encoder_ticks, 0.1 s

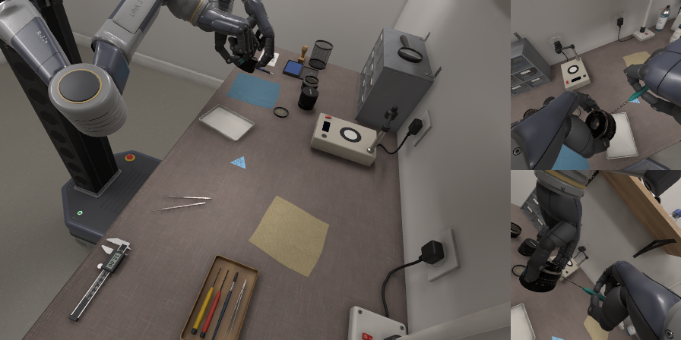R joints 17 78 -73 112 23 -93 57, 516 7 255, 46 -4 -89, 85 30 43, 0, tips 18 35 107, 19 54 108, 7 45 64, -10 43 57, -22 42 52. L joints 35 68 -51 100 63 -101 56, 496 107 219, -23 -36 -91, -97 0 25, 55, tips 16 -13 124, 24 -83 125, 5 -83 125, -10 -43 55, -22 -42 51. Torso joints 535. Camera 685 -605 596, -8 65 -75, 94 30 16
2242,2936,1223,3319,2305,996,2700,0,18,35,107,19,54,108,7,45,64,-10,43,57,-22,42,52,2443,2826,1471,3182,2761,898,2681,55,16,-13,124,24,-83,125,5,-83,125,-10,-43,55,-22,-42,51,535

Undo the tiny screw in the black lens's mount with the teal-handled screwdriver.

2237,2931,1223,3320,2296,987,2715,0,18,40,105,20,48,105,7,45,64,-10,43,57,-22,42,52,2443,2827,1471,3182,2762,898,2682,40,18,-55,112,22,-61,121,5,-63,119,-10,-44,55,-21,-42,51,535
